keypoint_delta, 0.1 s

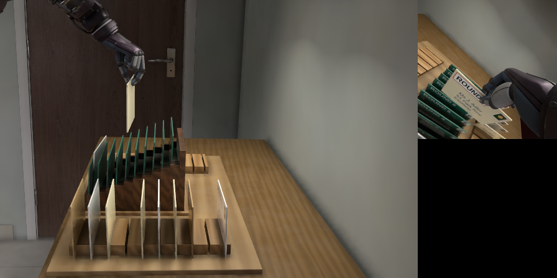R -182 193 1224, 5 100 -1, 99 -5 9, 0, tips 13 34 105, 20 45 105, 6 44 106, -8 35 48, -18 35 43. Base. Camera 521, 1 26 96, 100 -4 0

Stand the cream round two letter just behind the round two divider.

R456521526498500500498501500t501513495i499495497m499492496r500499500l500500500 B500500500
